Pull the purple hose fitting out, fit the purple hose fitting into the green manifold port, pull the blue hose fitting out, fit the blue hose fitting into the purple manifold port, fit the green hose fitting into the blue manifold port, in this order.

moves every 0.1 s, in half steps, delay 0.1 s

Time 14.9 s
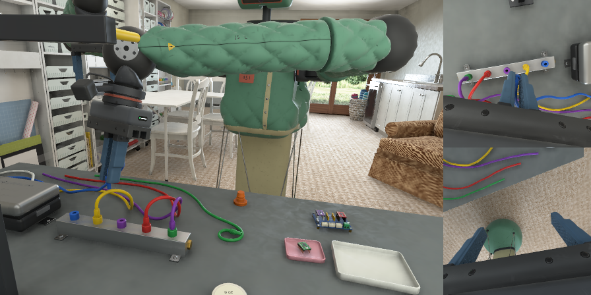C516 R413516453500600500405500532110e353479563 L458553363485596478417500556008e588486408

L507558500
R500498503 L502528501
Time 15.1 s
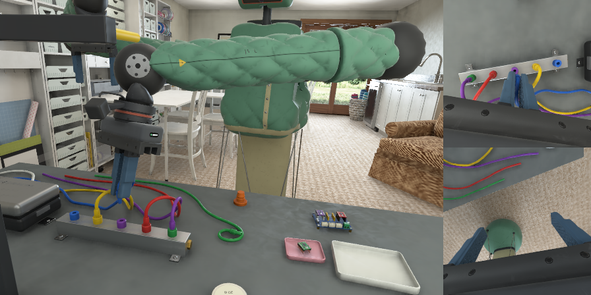C516 R413516453500600500405500532110e353479563 L459560363486597479417500556008e588490408

L502508501
hold
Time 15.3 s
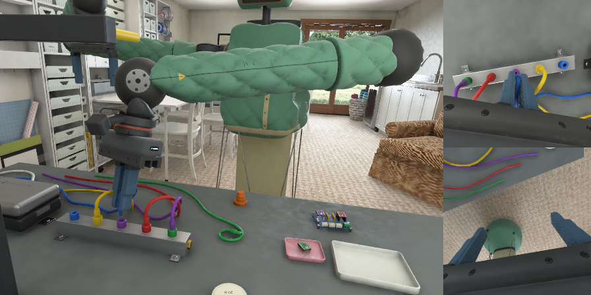C516 R412516453500600500405500532110e352479563 L459562363486597478417500556008e589491408

R504494501 L504496501
hold
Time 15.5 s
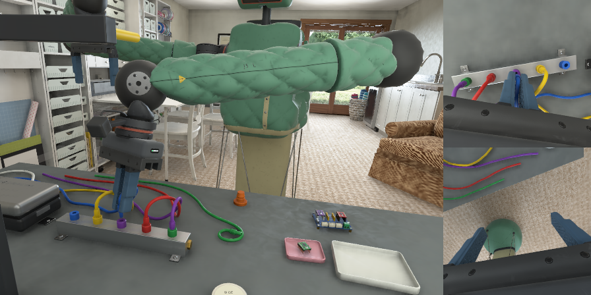C516 R413516453500600500405500532110e353479563 L459562363486597478417500556008e589491408

hold
R502498501
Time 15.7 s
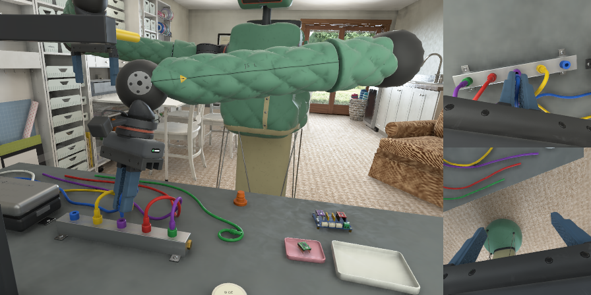C516 R413516453500600500405500532110e353479562 L459562363486597478417500556008e589491408

L502498501
L500498500
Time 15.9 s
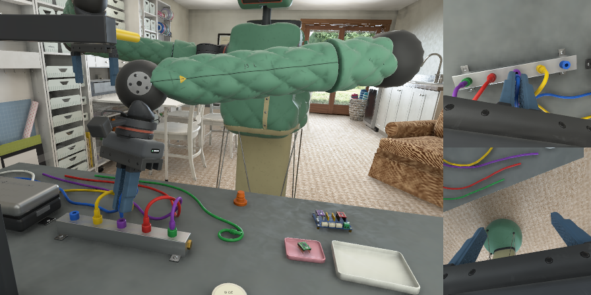C516 R413516453500600500405500532110e353479563 L459562363486597478417500556008e589491408

hold
L502498501
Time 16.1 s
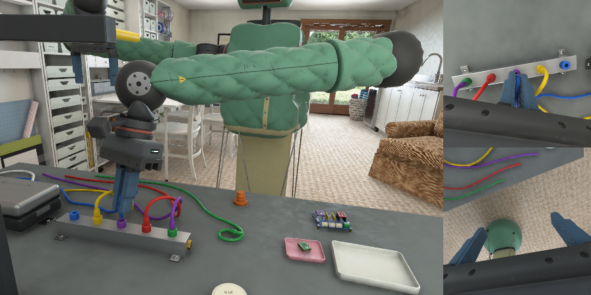C516 R413516453500600500405500532110e353479563 L459563363486597478417500556008e588492408

hold
hold
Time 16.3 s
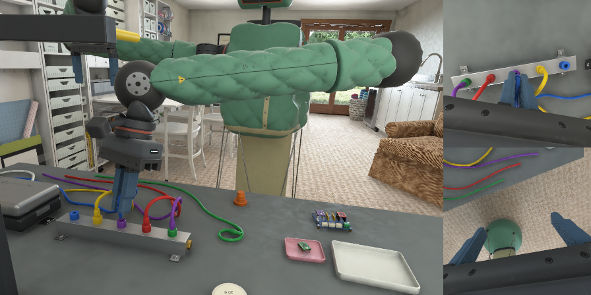C516 R413516453500600500405500532110e353479563 L459563363486597478417500556008e588492408

L504498501
L504502501
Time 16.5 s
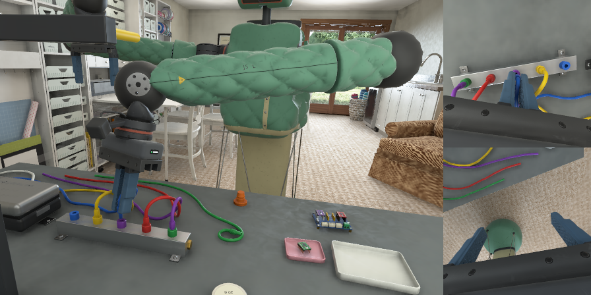C516 R413516453500600500405500532110e353479562 L459563363486597478417500556008e588492408

L503506500
L502508501
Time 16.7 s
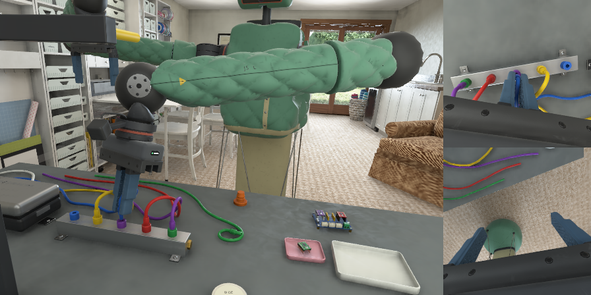C516 R413516453500600500405500532110e353479563 L459564362486597478417500556008e588492408

hold
hold
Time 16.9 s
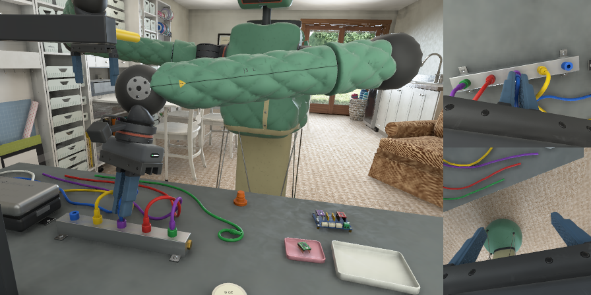C516 R413516453500600500405500532110e353479562 L459564363486596478417500556008e588493408

hold
L502508501e482510501
L502514501e484514501
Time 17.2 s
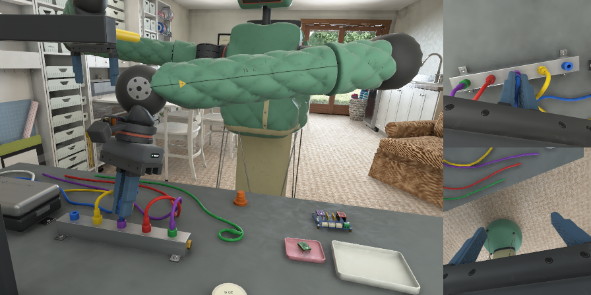C516 R413516453500600500405500532110e353479563 L459565362486597478417500556008e588492408

L502518501e484518501
L502522501
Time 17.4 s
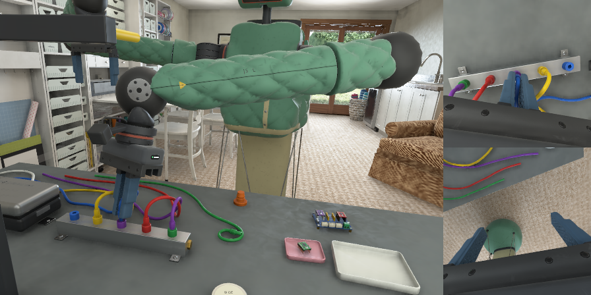C516 R413516453500600500405500532110e353479562 L459565363485596478417500556008e588492408

L502522501
hold
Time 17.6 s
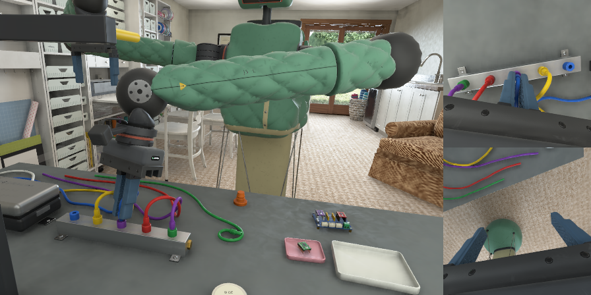C516 R413516453500600500405500532110e353479562 L459567363485596478417500556009e588493408

L502504501
L502496501
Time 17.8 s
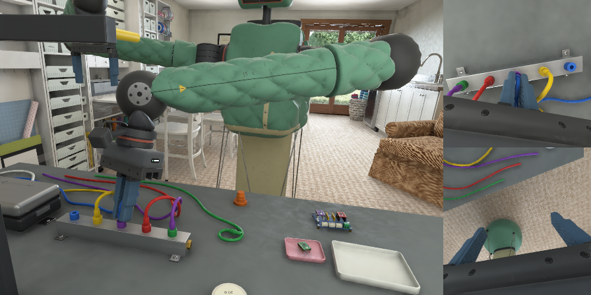C516 R413516453500600500405500532110e353479562 L459567363485596478417500556008e588493408

L502494501
hold
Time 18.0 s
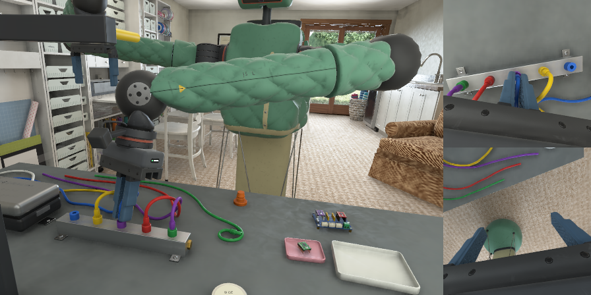C516 R413516453500600500405500532110e353479562 L459567363486597479417500556008e588493408

hold
L502492501499500502510
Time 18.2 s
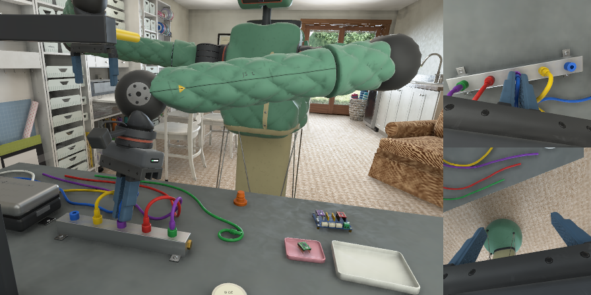C516 R413516453500600500405500532110e353479563 L459567363486597479417500556008e588493408

hold
hold
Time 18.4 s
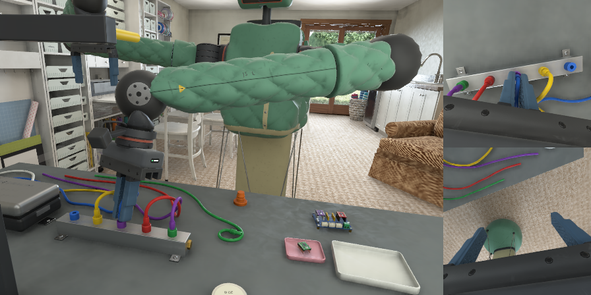C516 R413516453500600500405500532110e353479563 L459566362485597478417500556018e588493408

L503496502
L503478502
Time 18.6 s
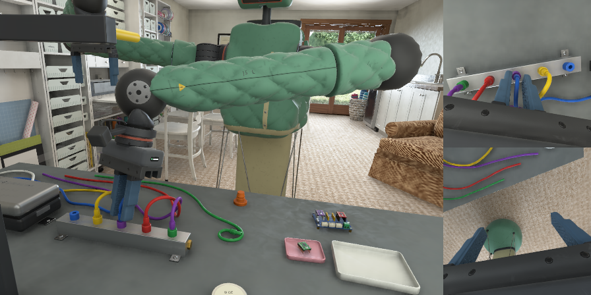C516 R413516453500600500405500532110e353479563 L459566363485596478417500556018e588493408

L504440501500498500500
L525420506500478500500e506460502
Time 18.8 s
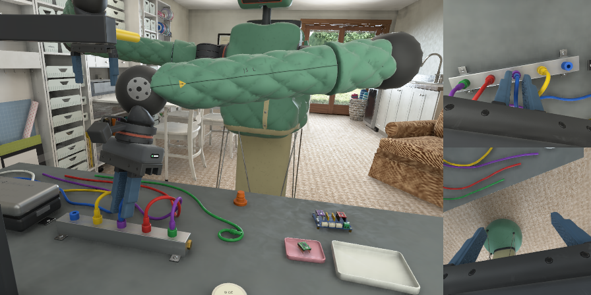C516 R413516453500600500405500532110e353479563 L459560362486596478417500555018e589490408

L561434515500446500500e527460500
L587458520498424499500e537468500
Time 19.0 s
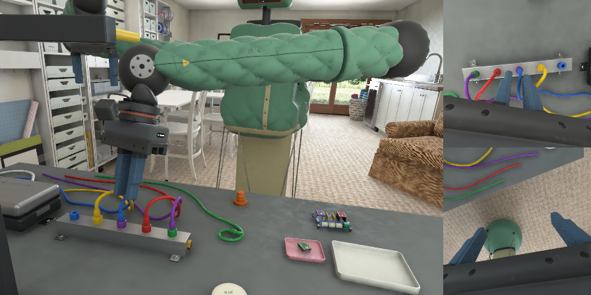C516 R413516453500600500405500532110e353479562 L465553364490596476408500538018e593484408

L597480520498412499500e537480500
L597498520498406499500e534494501
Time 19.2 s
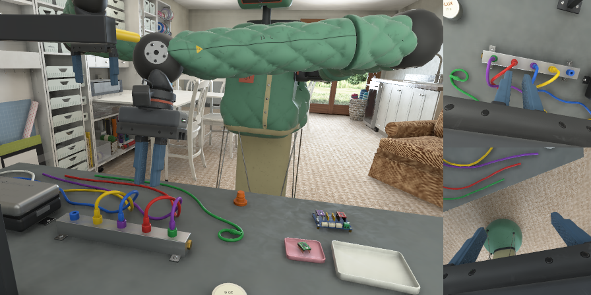C516 R413516453500600500405500532110e353479563 L475551366499596473400501507018e599481408

L593500519498404499500e527500500
L595502520498404499500e530508500
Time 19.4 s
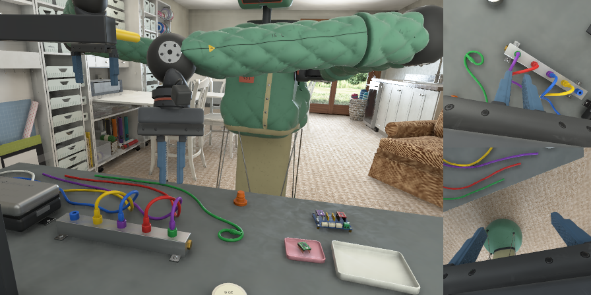C516 R413516453500600500405500532110e353479563 L485551368508596473404500471018e604480408

L599504521498404499500e534508501
L594526517500414500500e533522499
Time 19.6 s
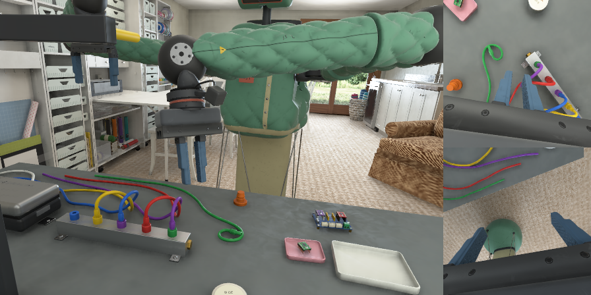C516 R413516453500600500405500532110e353479563 L495551370517596477420500440018e609479408

L579562511500426500500e524542498
L551578505501452498500
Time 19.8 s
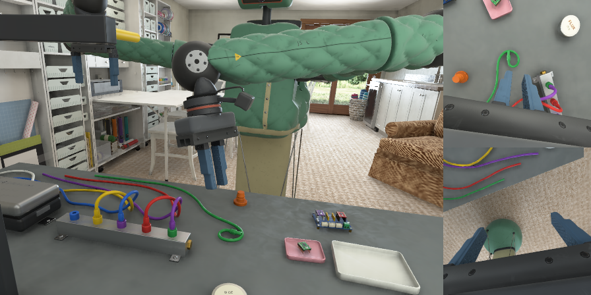C516 R413516453500600500405500532110e353479563 L504558372523596483441500419018e614483408

L524564501500480497500
L509542502
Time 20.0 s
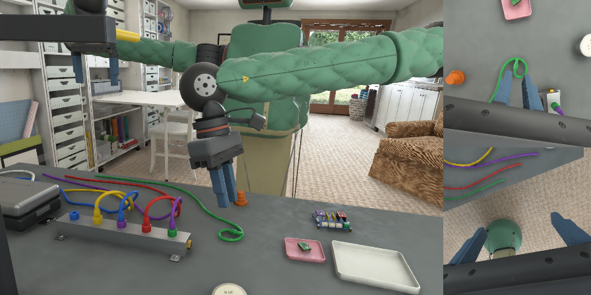C516 R413516453500600500405500532110e353479563 L507566371526596485449500414018e614487408

L503516502500500500500
hold
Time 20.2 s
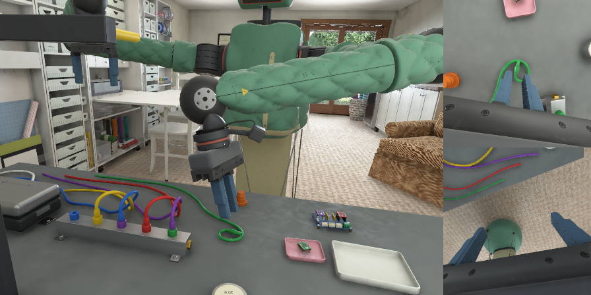C516 R413516453500600500405500532110e353479563 L507568371525596485449500414018e614488408

hold
hold
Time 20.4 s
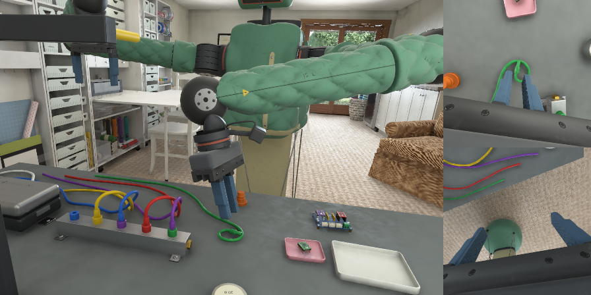C516 R413516453500600500405500532110e353479563 L507567371525596485449500414018e615488408

L506524499499500502495
L507548498e487528498
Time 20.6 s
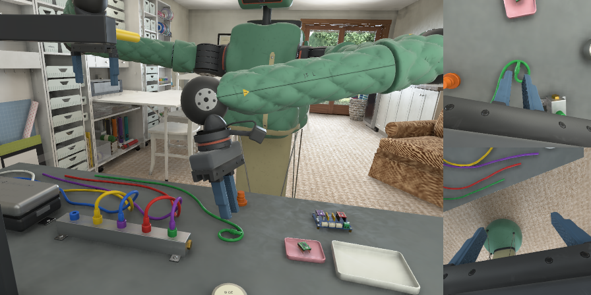C516 R413516453500600500405500532110e353479563 L508570371525596485449500414018e615490408

L508544499
L504522501500500500500
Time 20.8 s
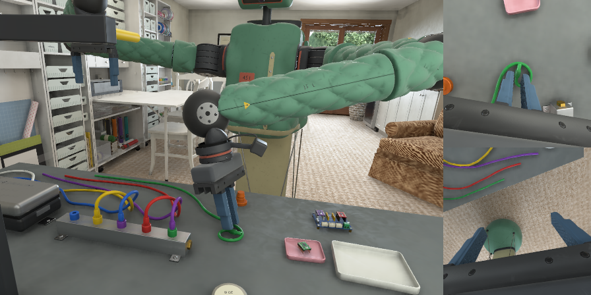C516 R413516453500600500405500532110e353479563 L508575371525596485449500414013e615492408

L504510501
hold
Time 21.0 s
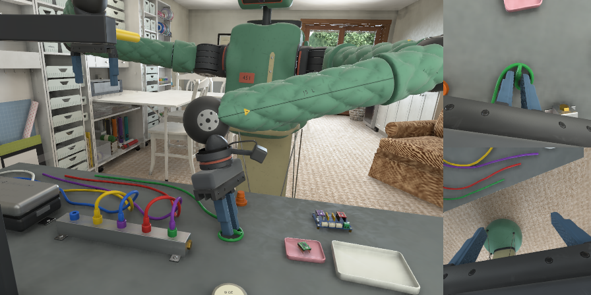C516 R413516453500600500405500532110e353479563 L508577371525596485449500414013e614492408

L502500501
L502498501500500500487
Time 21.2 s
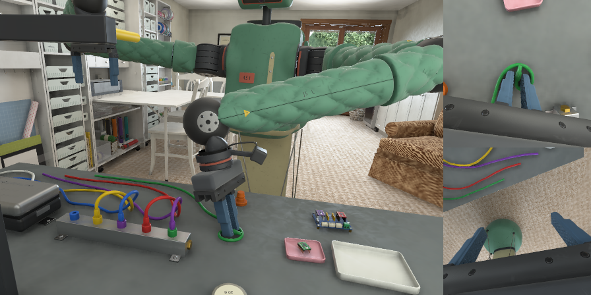C516 R413516453500600500405500532110e353479563 L508577371525596485449500414013e614493408

hold
hold
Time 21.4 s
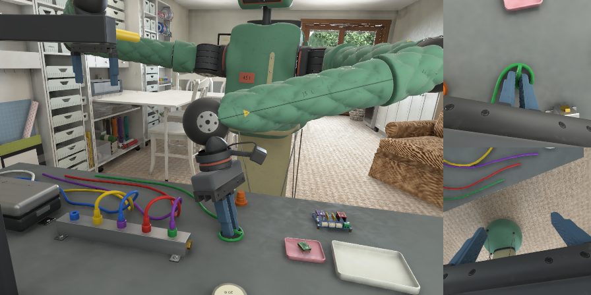C516 R413516453500600500405500532110e353479563 L508577371525596485449500414008e614493408

hold
hold
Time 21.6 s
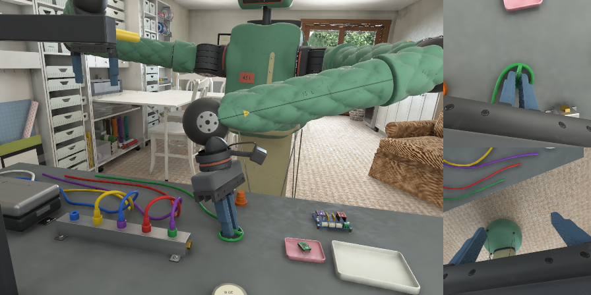C516 R413516453500600500405500532110e353479563 L508577371525596485449500414008e614493408

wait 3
L504498501
hold
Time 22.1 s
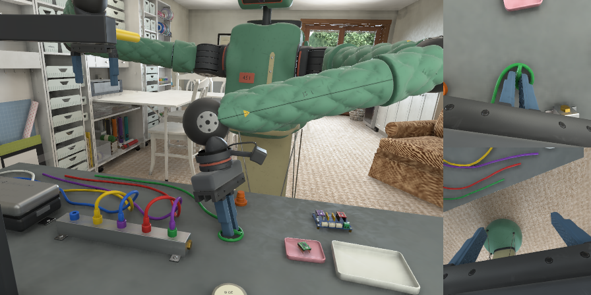C516 R413516453500600500405500532110e353479563 L509577371525596485449500414008e615493408

hold
hold
L502458501
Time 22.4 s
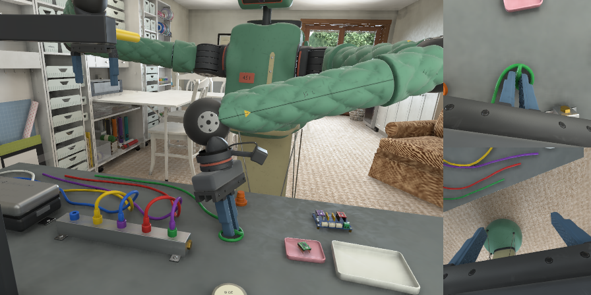C516 R413516453500600500405500532110e353479563 L509577371525596485449500414008e615493408

L502414501500502500500
L499388502498514499500e496448502
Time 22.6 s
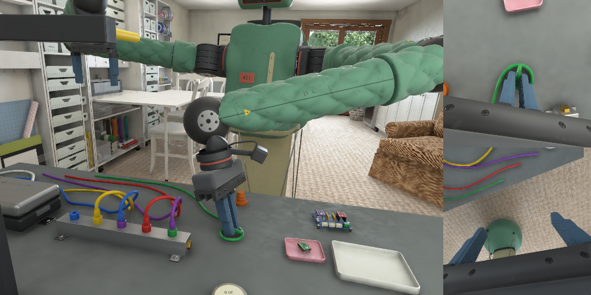C516 R413516453500600500405500532110e353479563 L509571371525596485449500414008e616489408

L490388503498532496500e486444502
L468410499497562490500e472452501
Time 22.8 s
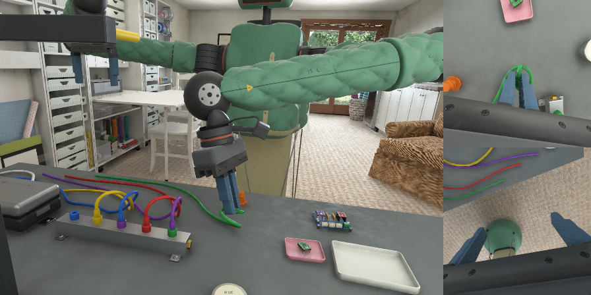C516 R413516453500600500405500532110e352479563 L508559371525595482442500419008e616482409

L447442498496586485500e457462501
L437470498494594481500e446472500
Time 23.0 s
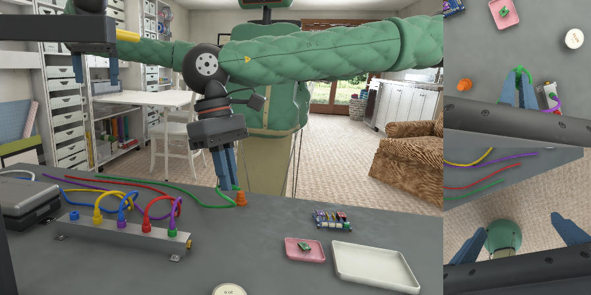C516 R413516453500600500405500532110e352479563 L504551371523594475422502437008e613477409

L435486497492594477500e443478500
L438494496490594470500e440482500
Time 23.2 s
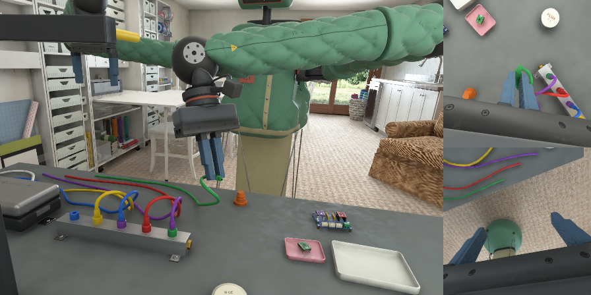C516 R413516453500600500405500532110e353479562 L496549370520592465406508468008e607473409

L442496497488594466500e442482502
L446498500487592463500e443482503
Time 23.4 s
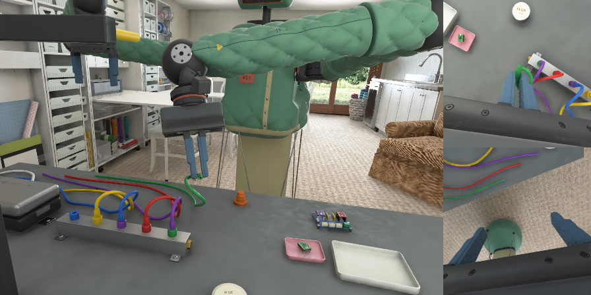C516 R413516453500600500405500532110e353479562 L489549369516588455402519502008e602470409

L446496500485588459500e444476506
L448496499483584455500e440474508
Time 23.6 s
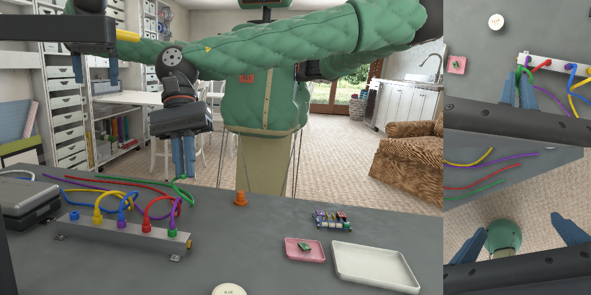C516 R413516453500600500405500532110e353479563 L483549369512583446412534533008e597467410

L450496498481582451500e437470511
L448496499479582445500e430468513
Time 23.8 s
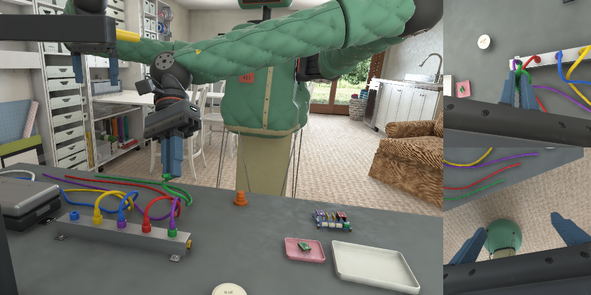C516 R413516453500600500405500532110e353479563 L477549369508578438434551555008e591462411

L450496500477576443500e428468516
L450496500475572439500e423468520
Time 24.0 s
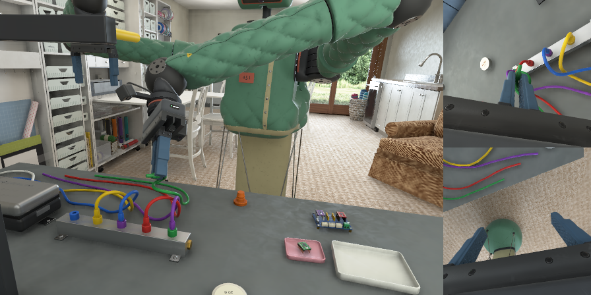C516 R413516453500600500405500532110e353479562 L471549369504571430465567566008e584457413

L450496498474570438500e421468523
L447496498470568433500e415476524
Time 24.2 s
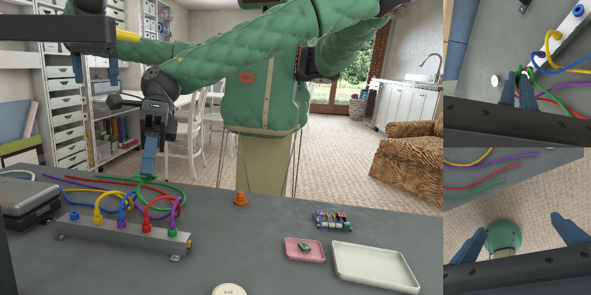C516 R413516453500600500405500532110e353479562 L466549368500564423500577564008e577452416

L448496499470562430500e426504515
L446496500468556426500e435532507
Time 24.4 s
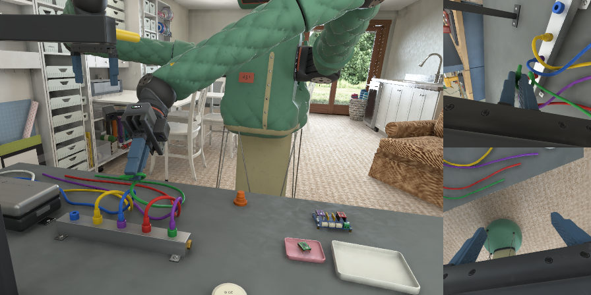C516 R413516453500600500405500532110e353479562 L460549368495556417534579551008e569451418

L444498498464554424500e443550500
L440498498463550423500e443556500
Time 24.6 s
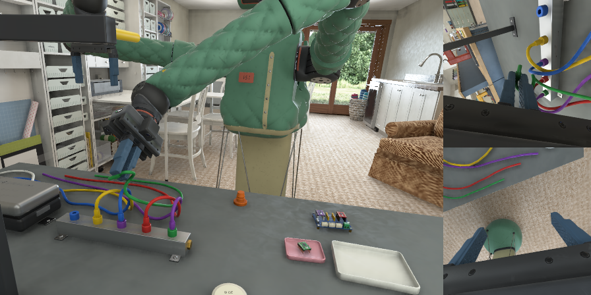C516 R413516453500600500405500532110e353479562 L452548367491545411571566525008e564454419

L437502498461546421500e442560502
L437520498458542422500e441582499
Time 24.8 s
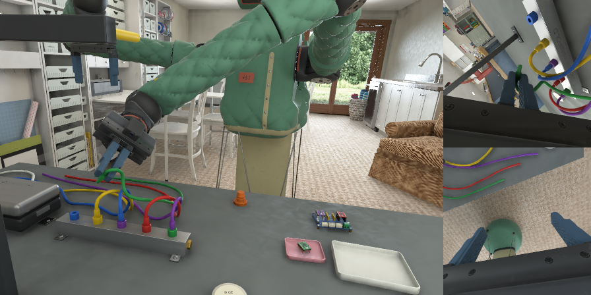C516 R413516453500600500405500532110e353479562 L446549367488538408586550509008e559459419

L440540500459536425500e441596499
L463552500470524446500e457590498
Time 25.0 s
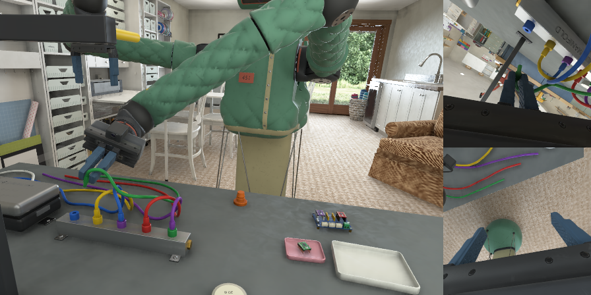C516 R413516453500600500405500532110e353479562 L438553367482526405598515486008e553468419

L486548502484514471500e476576495
L502526501493506490500e492554494
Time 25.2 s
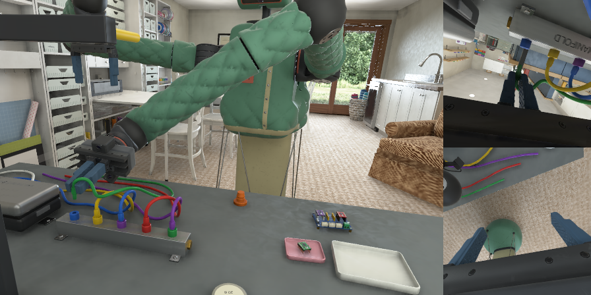C516 R413516453500600500405500532110e353479562 L436558366481522404598503481008e551475418

L503506502
hold
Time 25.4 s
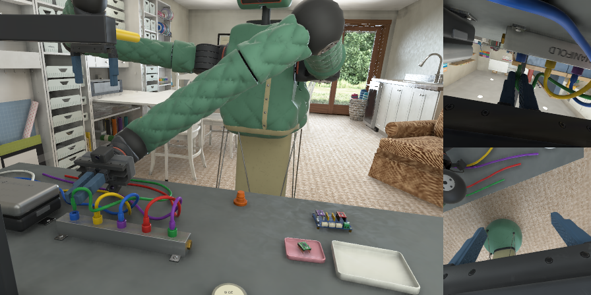C516 R413516453500600500405500532110e353479562 L436561367480521404598500479008e552477417

hold
L500500500
